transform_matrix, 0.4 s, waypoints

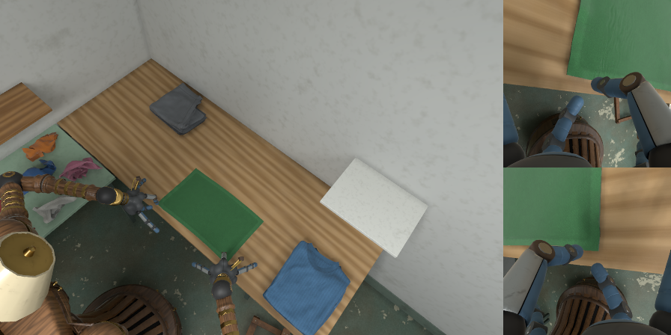R 587 -250 870, 44 37 -82, -61 -54 -58, 24, tips 0 -22 179, 146 0 158, 0 22 179, -140 0 163. L 567 225 871, 50 -27 -82, 72 -40 57, 24, tips 0 22 179, 146 0 157, 0 -22 179, -146 0 157. Base. Camera 303 -539 2520, 41 28 -87, 65 -76 6
right matrix: 0.656 -0.615 0.438 0.587 -0.755 -0.540 0.373 -0.250 0.007 -0.575 -0.818 0.870; gripper: 0.024; thumb: 0.000 -0.022 0.179; index: 0.146 0.000 0.158; middle: 0.000 0.022 0.179; ring: -0.140 0.000 0.163
left matrix: 0.484 0.717 0.502 0.567 0.875 -0.399 -0.275 0.225 0.003 0.572 -0.820 0.871; gripper: 0.024; thumb: 0.000 0.022 0.179; index: 0.146 0.000 0.157; middle: 0.000 -0.022 0.179; ring: -0.146 0.000 0.157
base: 0.000 0.000 0.000

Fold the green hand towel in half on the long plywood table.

right matrix: 0.657 -0.615 0.437 0.587 -0.754 -0.540 0.374 -0.250 0.006 -0.575 -0.818 0.882; gripper: 0.025; thumb: 0.000 -0.023 0.179; middle: 0.000 0.023 0.179; ring: -0.146 0.000 0.157
left matrix: 0.485 0.717 0.501 0.566 0.875 -0.399 -0.275 0.225 0.002 0.572 -0.820 0.883
